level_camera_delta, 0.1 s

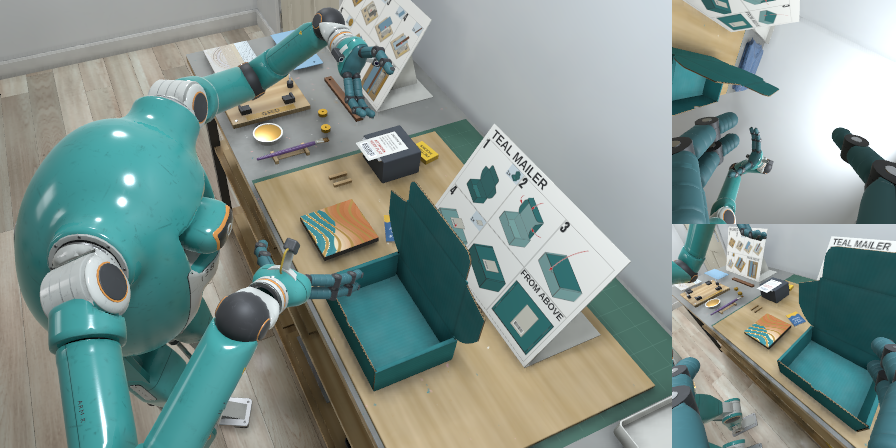R -45 793 641, 34 48 81, 91 4 -41, 126, tips 0 -88 137, 12 87 138, -12 87 138. L 82 712 1017, 41 12 -90, 37 -93 5, 92, tips 0 57 146, 12 -52 147, -12 -52 147. Base. Camera 1091, 0 74 68, 100 0 0

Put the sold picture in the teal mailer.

R503531543492505508500t500499500i500501499m500501499 L530521517473489534491t500498499i500499500m500499500 B500500500
